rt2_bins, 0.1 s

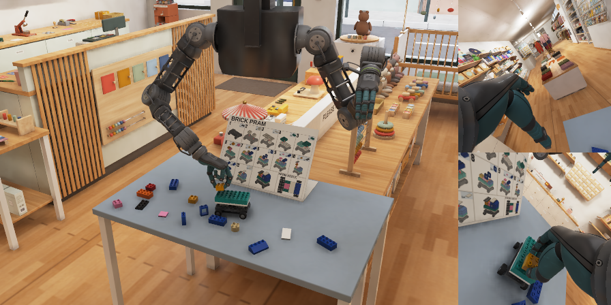R 386 -54 114, 11 14 -98, -9 99 13, 26, tips 15 25 124, 23 65 125, 6 66 125, -10 42 56. L 449 437 466, 34 -1 -94, -94 0 -34, 96, tips 15 12 123, 21 -106 124, 4 -106 125, -13 -107 122. Base. Camera 1817 449 959, -86 -28 -42, -30 95 -2

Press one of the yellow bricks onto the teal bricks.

0 128 128 128 128 128 128 226 128 128 128 128 128 128 128 128 128 128 128 128 128 128 128 128 128 128 0 128 128 128 128 128 128 128 128 128 128 128 128 128 128 128
